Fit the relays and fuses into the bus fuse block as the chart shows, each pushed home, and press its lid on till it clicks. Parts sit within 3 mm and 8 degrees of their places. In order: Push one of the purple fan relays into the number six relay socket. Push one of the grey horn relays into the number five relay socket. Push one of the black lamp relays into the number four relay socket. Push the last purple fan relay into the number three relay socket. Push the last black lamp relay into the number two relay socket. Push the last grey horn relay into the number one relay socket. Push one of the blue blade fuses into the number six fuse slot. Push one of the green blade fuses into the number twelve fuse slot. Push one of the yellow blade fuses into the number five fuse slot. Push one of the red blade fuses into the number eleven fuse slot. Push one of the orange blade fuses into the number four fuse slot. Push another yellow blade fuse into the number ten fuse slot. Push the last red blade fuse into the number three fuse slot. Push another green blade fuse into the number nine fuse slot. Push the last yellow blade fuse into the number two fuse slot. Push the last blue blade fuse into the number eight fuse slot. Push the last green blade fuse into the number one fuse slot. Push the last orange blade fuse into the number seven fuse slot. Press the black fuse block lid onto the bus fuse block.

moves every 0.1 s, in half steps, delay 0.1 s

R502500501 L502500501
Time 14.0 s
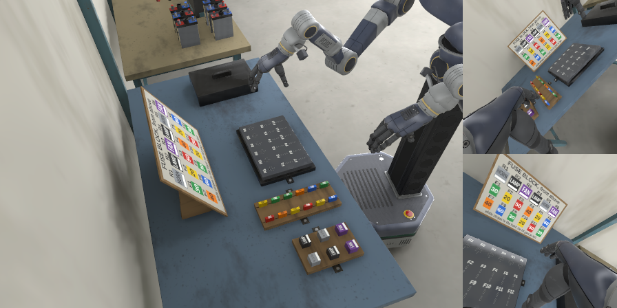C548 R517689495500600500400500492096t515488623i521606624m504606625r487607622l472604602e587692531 L599690422500600500600500508096t515512623i521394624m504394625r487393622l472396602e672698406

B504501503
L501502503 B513505510
B526510520
B537515529
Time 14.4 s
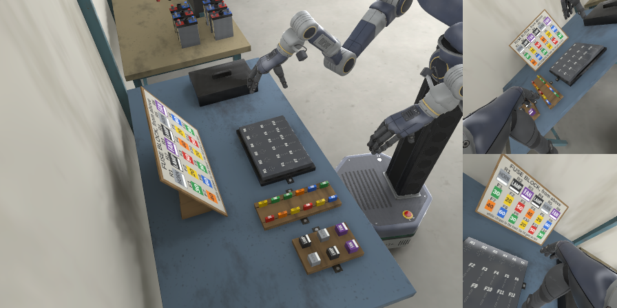C548 R513688488499600500401499489096t515488623i521606624m504606625r487607622l472604602e581692526 L598690418500600500599500511096t515512623i521394624m504394625r487393622l472396602e670698404

B545518535
B549520538
B549520538
B546519536
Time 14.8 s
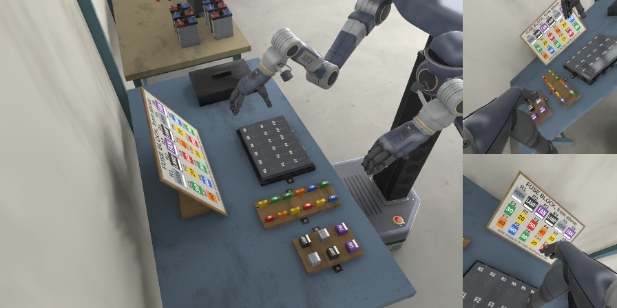C548 R496689460500600500402500478096t515488623i521606624m504606625r487607622l472604602e561692506 L588690400500600500598500522096t515512623i521394624m504394625r487393622l472396602e663698395

B539515531
R504500505 B528511523
B516506512
hold
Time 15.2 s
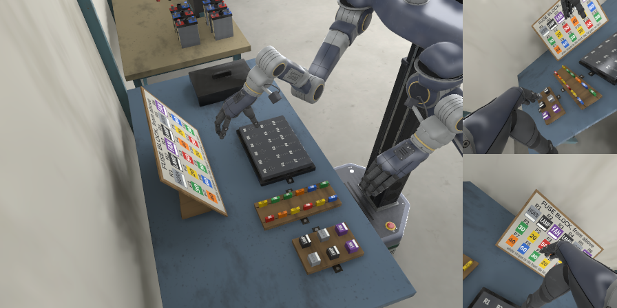C548 R488689442500600501404500471096t515488623i521606624m504606625r487607622l472604602e550692492 L584691388501600501596499529096t515512623i521394624m504394625r487393622l472396602e659698389

L505498506
hold
hold
hold
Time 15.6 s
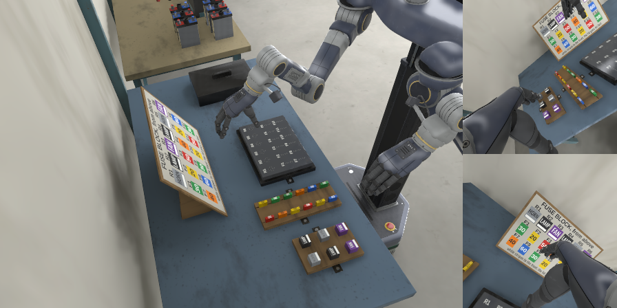C548 R489689443500600500404500471096t515488623i521606624m504606625r487607622l472604602e550692493 L585690389500600500596500529096t515512623i521394624m504394625r487393622l472396602e659698389

hold
hold
E499500
E484500
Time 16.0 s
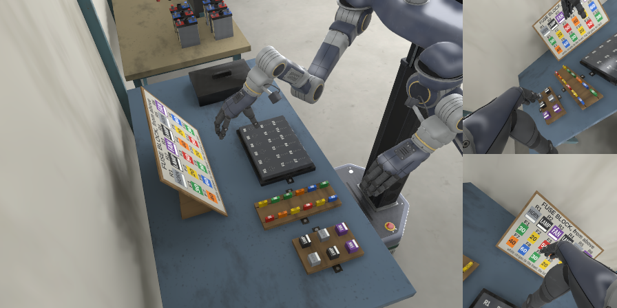C548 R489689443500600500404500471096t515488623i521606624m504606625r487607622l472604602e550692493 L585690389500600500596500529096t515512623i521394624m504394625r487393622l472396602e659698389

E458501
E434502
E427502
E444501
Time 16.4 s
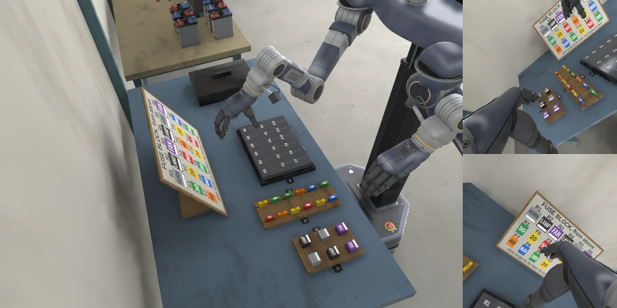C548 R489689443500600500404500471096t515488623i521606624m504606625r487607622l472604602e550692493 L585690389500600500596500529096t515512623i521394624m504394625r487393622l472396602e659698389

hold
hold
hold
hold
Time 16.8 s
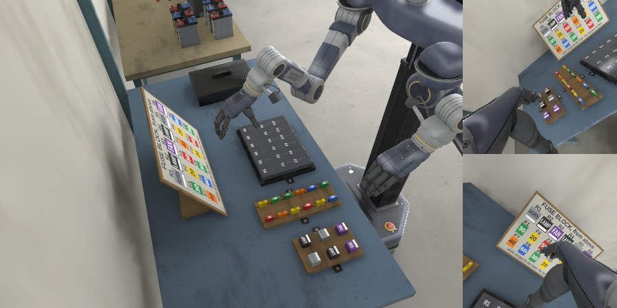C548 R489689443500600500404500471096t515488623i521606624m504606625r487607622l472604602e550692493 L585690389500600500596500529096t515512623i521394624m504394625r487393622l472396602e659698389

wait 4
Li501500500r500513502l500503502
Li502500500m501500500r500540494l502524507
Li502500500m502500500r502561468l506556494
Lr503550450l507560465
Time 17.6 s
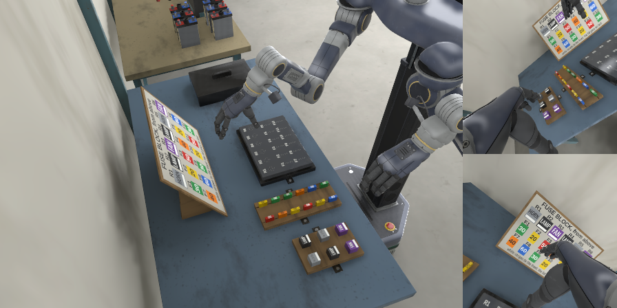C548 R489689443500600500404500471096t515488623i521606624m504606625r487607622l472604602e550692493 L585690389500600500596500529096t515512623i523395624m505394625r487437613l474425609e659698389

Lr502524457l504537454
Lr501505479l501509465
hold
Lr500499495l501499495
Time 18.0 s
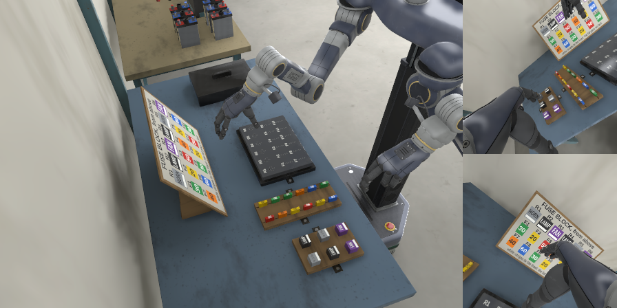C548 R489689443500600500404500471096t515488623i521606624m504606625r487607622l472604602e550692493 L585690389500600500596500529096t515512623i523394624m506394625r490461571l478462561e659698389

R501494502e500494500 L501494502e500494500
R501480502e500478500 L501480502r500500498e500478500
R501464502e500464500 L501464502r500500499e500464500
R501458502e500458500 L501458502r500500499e500458500
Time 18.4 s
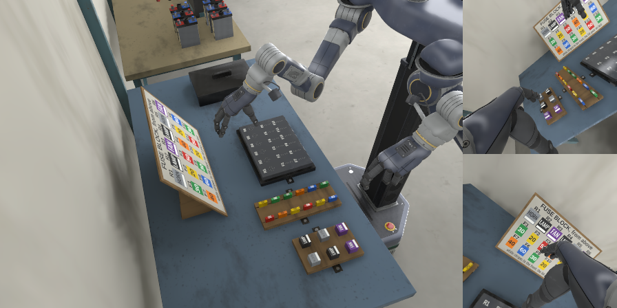C548 R489684443500600500404500471096t515488623i521606624m504606625r487607622l472604602e550688492 L585685389500600500596500529096t515512623i523394624m506394625r490460567l479461560e659693388

R501462502e500460500 L501462502e501462502
R501474502e500472500 L501474502e501474502
hold
hold
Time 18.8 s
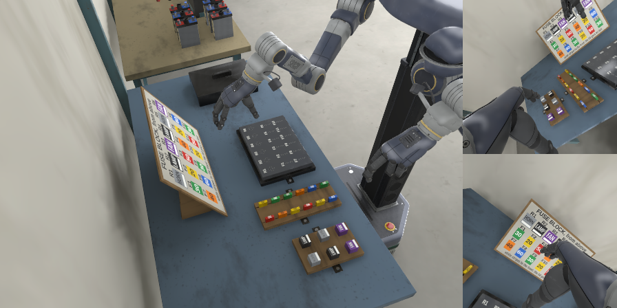C548 R489679443500600500404500471096t515488623i521606624m504606625r487607622l472604602e550682493 L585680389500600500596500529096t515512623i523394624m506394625r490460567l479461560e659687389

hold
hold
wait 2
L504504501
L509514498502496499500
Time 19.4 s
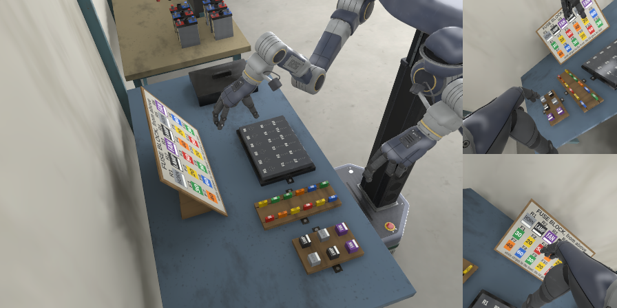C548 R489679443500600500404500471096t515488623i521606624m504606625r487607622l472604602e550682493 L585680389500600500596500529096t515512623i523394624m506394625r490460567l479461560e659687389

L514524496506492495500
L519534493508490494500
L523544494510488495500
L528552496511486493500
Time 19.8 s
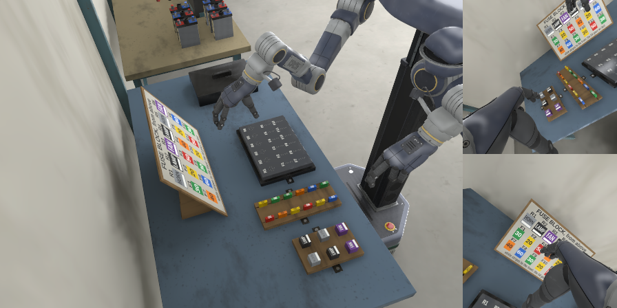C548 R489678443500600500404500471096t515488623i521606624m504606625r487607622l472604602e550682493 L588686387503600505594495535096t515512623i523394624m506394625r490460567l479461560e662693395

L532560499513484491500e518534558
L532568505517484492500e517538568
L530572511517484492500e507544575
L526574518517484492500
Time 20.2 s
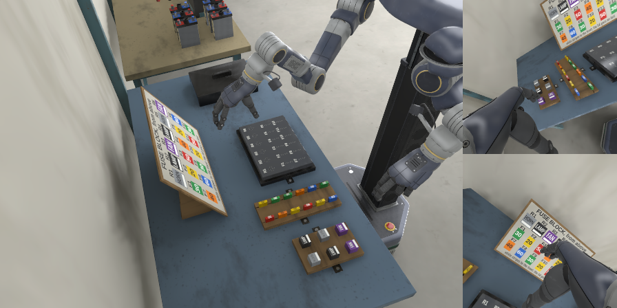C548 R489679443500600500404500471096t515488623i521606624m504606625r487607622l472604602e550682493 L594700388508598518588485544096t515512623i523394624m506394625r490460567l479461560e665702410

L519572527518486495500
L511570534520486497500
L499564537517488499500e460546586
L487556536514490502500e445542582
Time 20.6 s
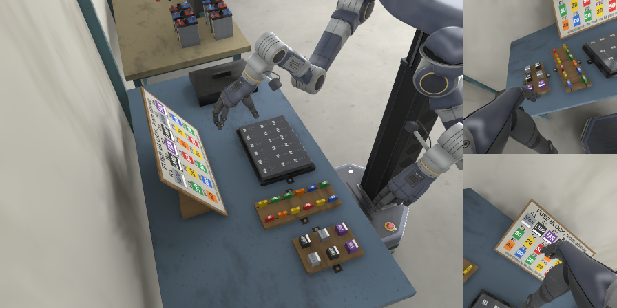C548 R489678443500600500404500471096t515488623i521606624m504606625r487607622l472604602e550682493 L598715395508594533583475551096t515512623i523394624m506394625r490460567l479461560e659712430

L473544534511492505500e434538574
L462532528508494509500e423532563
L453520517503496509500e412526549
L446508507499498510500e406520535
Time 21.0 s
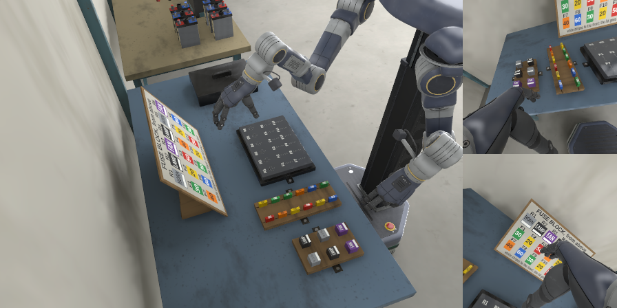C548 R489678443500600500404500471096t515488623i521606624m504606625r487607622l472604602e550682493 L590724401501591540581476553096t515512623i523394624m506394625r490460567l479461560e642719444

L441496495495500511500e404514522
L442486485488504511500
L446480478485510510500e419502493
L452480473481514507500e432500482
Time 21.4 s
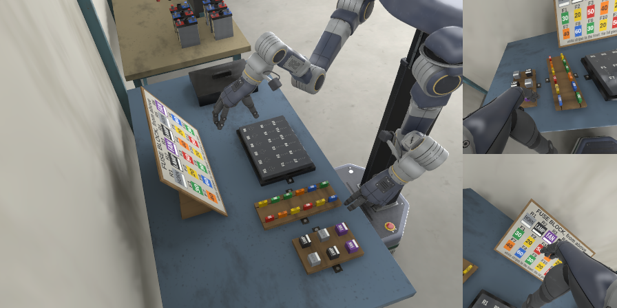C548 R488679443500600500404500471096t515488623i521606624m504606625r487607622l472604602e550682493 L577722399494593535584485553096t515512623i523394624m506394625r490460567l479461560e622721446

L458480467479514506500e443498475
L463480468478518504500e454494474
L470480468477518501500e463492470
L476480470477516500500e471494471
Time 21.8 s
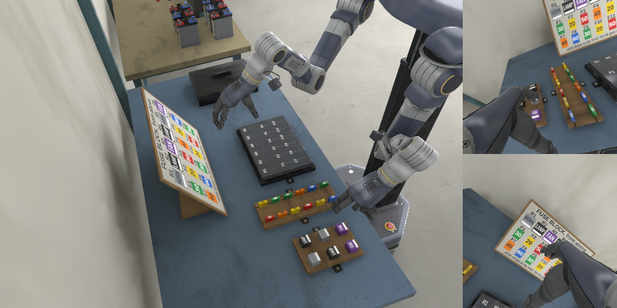C548 R488678443500600500404500471096t515488623i521606624m504606625r487607622l472604602e550682493 L568717391495598521590495543096t515512623i523394624m506394625r490460567l479461560e611720439

L479482471480514498500e476494470
L483484472482514497500e481492472
L488486476484512497500e486494477
L493488481486508498500e491496483
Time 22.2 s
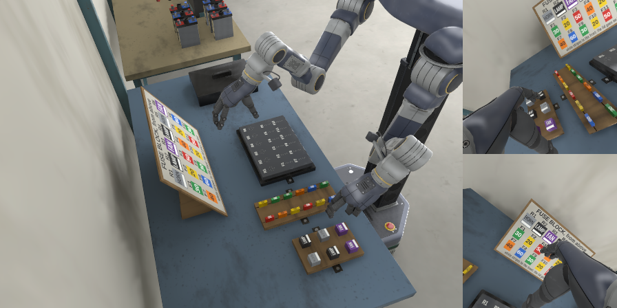C548 R488678443500600500404500471096t515488623i521606624m504606625r487607622l472604602e550682493 L564713384499600507594499533096t515512623i523394624m506394625r490460567l479461560e606719433

L496492486490506499500e494498486
L498494491494504500500e497498491
L499498496496502499500
hold
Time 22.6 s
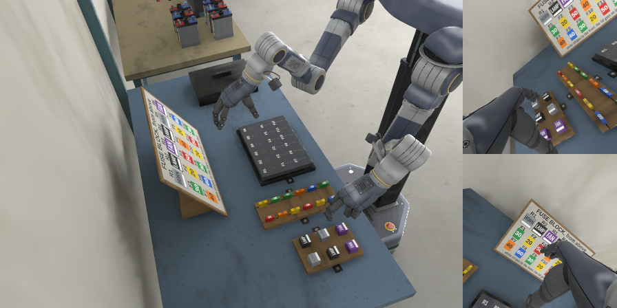C548 R489678443500600500404500471096t515488623i521606624m504606625r487607622l472604602e550682493 L563712380500600500596500530096t515512623i523394624m506394625r490460567l479461560e605718431

hold
hold
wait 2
L503502503
hold
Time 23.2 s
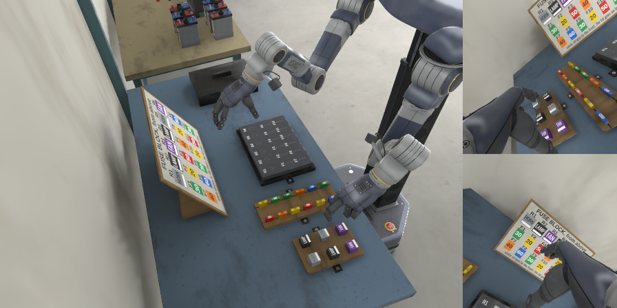C548 R489679443500600500404500471096t515488623i521606624m504606625r487607622l472604602e550682493 L563712380500600500596500530096t515512623i523394624m506394625r490460567l479461560e605718431

L503500503
hold
hold
R506506523500502500500t500503501i500497501m500497500r500497500l500498501 L501516502t500497501i500506501m500503500
R507510548500506500500t500511501i500489501m500488500r500488500l500491504 L501532502t500489501i500515501m500512500
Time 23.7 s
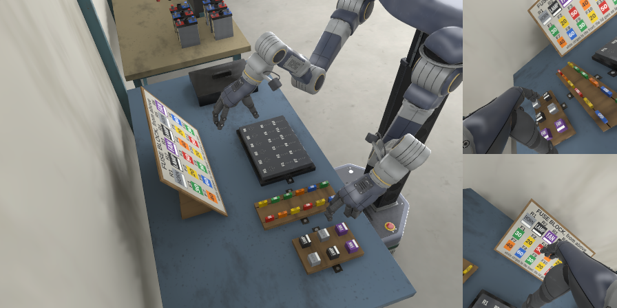C548 R489679443500600500404500471096t515488623i521606624m504606625r487607622l472604602e550683493 L563712380500600500596500530096t515512623i523395624m506394625r490460567l479461560e606719432

R509516576500510500500t500512501i500489501m500488500r500488500 L501538502t500488501i501514501m500512500
R512520593500512500500t500512500i500488500m500488500r500489500 L501536502t500487500i501511500m500512500
R514524602500512500500t500511500i500489500m500488500r500488500l501493503 L501536502t500489500i500511500m500512500
R516524603501512498500t500512500i500489500m500488500r500488500l501486503 L502538501t500487500i500511500m500512500
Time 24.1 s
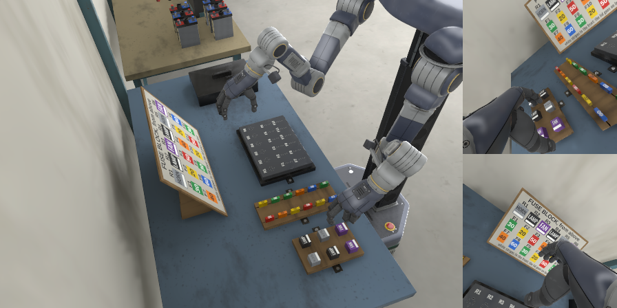C548 R490682460499600500402499479074t515502624i521591626m504592625r488592622l472595606e551693501 L563720381500600500596500530073t515498624i524412626m506408625r490460567l479461560e612720436

R515522605501514498500t500513500i500489500m500488500r500488500l500481502 L502538501t500486500i500511500m500512500
R515522605500514500500t500511500i500489500m500488500r500488500l500486501 L501536502t500489500i500510500m500512500
R515522605502512501500t500510500i500488500m500488500r500488500l500494500 L501534502t500491500i500505500m500505500
R515522605502512499500t500509500i500494500m500495500r500495500l500495500 L502532501t500498500i500504500m500505500
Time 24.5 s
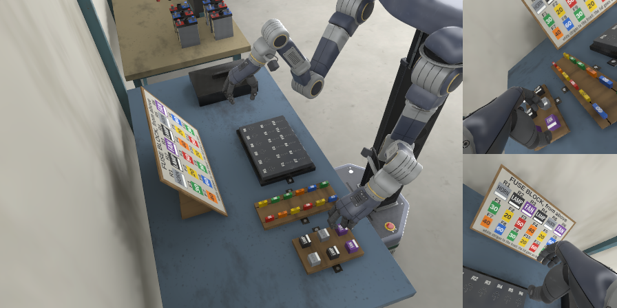C548 R493687483499600499401499488044t515517624i521576626m504576625r488576622l472576609e554702511 L563728381500600500596500529043t515483624i524426626m506424625r490460567l479461560e618721440

R513524604501514498500t500502500i500495500m500495500r500496500 L502520501t500497500m500503500
R514524602501514498500t500503500r500498500 Lt500498499i500503499m500503499r500500499
R516522603501512498500t500503499i500496499 Lt501488498i499507499m500506499r500500497l500499498
R516522603500512500500t501512497i500493498m500497499 Lt500499500i500499500m500501500r500500499l500499500
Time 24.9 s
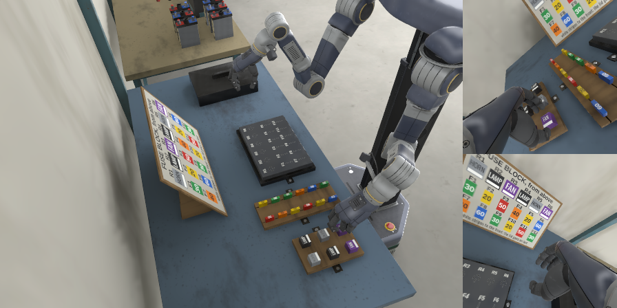C548 R496692505500600500400500499032t515522625i521570626m504569625r488570622l472572609e557708520 L563731381500600500596500529035t515478624i524429625m506428625r490460566l479461559e619721441

R513522604502514501500t500501500i500501500m500501500 Lr500500501l500500501
R513522604502514501500i500502501m500501500
R514524602500512500500 L502502501i500499500
R514524602500512500500i500501500
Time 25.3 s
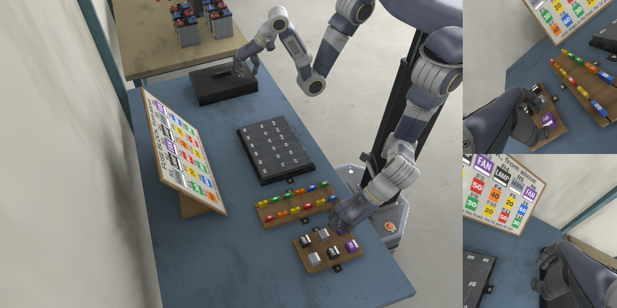C548 R499696528500600500400500508029t515525624i521569625m504569625r488570622l472572609e561713528 L563731381500600500596500530034t515478624i524428625m506429625r490460566l479461560e620721441

R514522602500514500500
R514522602500514500500
R516522603500512500500
R516524603500512500500
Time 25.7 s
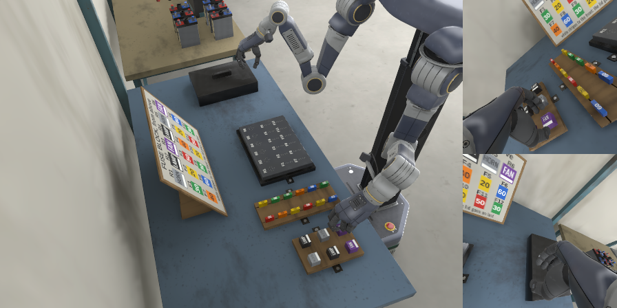C548 R501701551500600499402500518030t515525624i521569625m504569625r488570622l472572609e564715535 L563731381500600500596500530035t515478624i524428625m506428625r490460566l479461560e620721441

R514522602502514501500
R513522598502514501500
R512518579500510500500
R508514557500506500500
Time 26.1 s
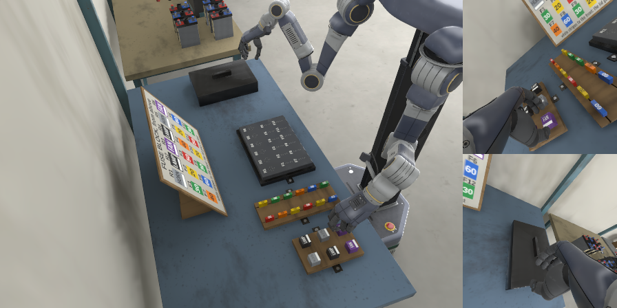C548 R504706572500600500404500527030t515525624i521569625m504569625r488570622l472572609e564715540 L563731381500600500596500530035t515478624i524428625m506428625r490460566l479461560e620721441

R504508528
R502502509
R502500501
hold
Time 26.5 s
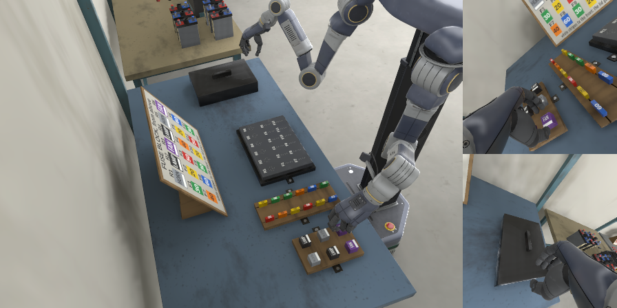C548 R504706578500600500404500529030t515525624i521569625m504569625r488570622l472572609e564715541 L563731381500600500596500530035t515478624i524428625m506428625r490460566l479461560e620721441

R502502499500502500500
R502502501
L500510500
L500524500
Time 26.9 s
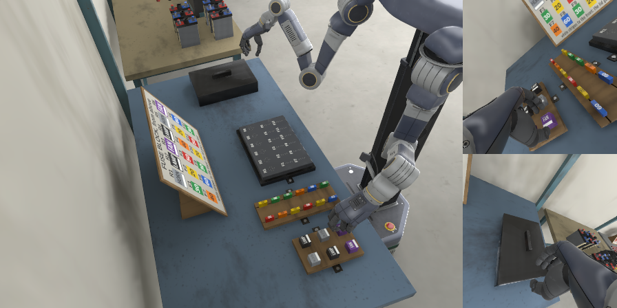C548 R504707578500600500405500530030t515525624i521569625m504569625r488570622l472572609e564715541 L563732381500600500596500530035t515478624i524428625m506428625r490460566l479461560e620721441

L500532500t500495500i500505500m500505500
L502532501
L502524501i500505500
Lt500496500i500505500m500505500
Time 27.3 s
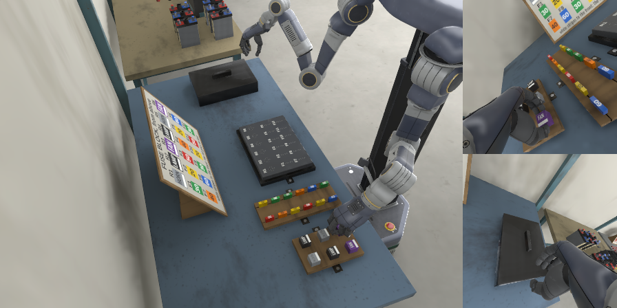C548 R504707578500600500405500530030t515525624i521569625m504569625r488570622l472572609e564715541 L562738381500600500596500530027t515474624i524433625m506433625r490460566l479461560e623721443

L502506501t500501500i500505500m501500500
Lt500496499i500502499m500501499r500500499l500500499
Lt501487497i499504499m500504498r500500497l500500498
Lt502478494i499507498m500509497l501500497
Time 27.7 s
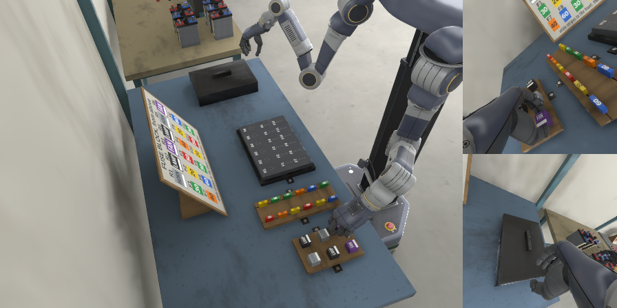C548 R504707578500600500405500530030t515525624i521569625m504569625r488570622l472572609e564715541 L563738381500600500596500530025t515474624i524434625m506434625r490460565l478461559e623721444

Lt502479494i499509498m500509497r500500497
Lt502479494i499511497m499511497r500500497l501499497
Lm499511496r500500497
L500492500r500500497l500500498
